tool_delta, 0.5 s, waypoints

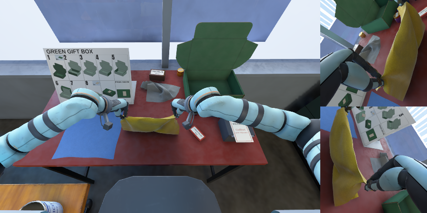R 69 502 316, 0 100 0, -62 0 78, 0, tips 12 35 106, 14 45 106, 5 38 53. L -149 502 315, 0 100 0, -58 0 -81, 0, tips 13 -30 105, 15 -42 105, 5 -38 52. Base. Head 0 52. Camera 1464, 0 81 58, 100 0 0

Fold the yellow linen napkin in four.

R526466536500500500500t501512496i502486496m500500500 L526535535500500500500t500491497i501509497m500500500 B500500500
